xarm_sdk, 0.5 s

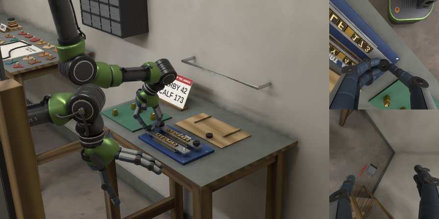R 361 -229 230, 67 -2 -74, 74 -2 67, 126, tips 0 -75 146, 12 74 147, -12 74 147. L 305 464 47, 0 1 -100, -99 14 0, 15, tips 0 17 144, 12 -17 146, -12 -13 144. Base. Camera 548 -1250 888, -10 91 -41, 100 9 -4
right.set_servo_cartesian([360.7, -229.3, 229.6, 137.8, 0.1, 88.2])
right.set_gripper_position(850)
right.move_thumb(0.0, -74.9, 145.6)
right.move_index(11.5, 73.7, 146.7)
right.move_middle(-11.5, 73.7, 146.7)
left.set_servo_cartesian([304.6, 463.9, 46.8, -179.8, 0.4, -97.9])
left.set_gripper_position(101)
left.move_thumb(0.0, 17.3, 144.1)
left.move_index(11.5, -17.1, 145.8)
left.move_middle(-11.5, -12.6, 144.3)
base.move(0.0, 0.0, 0.0)

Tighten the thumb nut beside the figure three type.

right.set_servo_cartesian([360.7, -229.8, 229.4, 137.8, 0.0, 88.2])
right.move_index(11.5, 73.6, 146.8)
right.move_middle(-11.5, 73.6, 146.8)
left.set_servo_cartesian([305.5, 460.7, 47.0, -179.8, -0.3, -107.3])
left.set_gripper_position(1)
left.move_thumb(0.0, -4.4, 134.2)
left.move_index(11.5, 2.6, 137.4)
left.move_middle(-11.5, -0.9, 139.4)
base.move(-0.2, -0.1, 0.0)
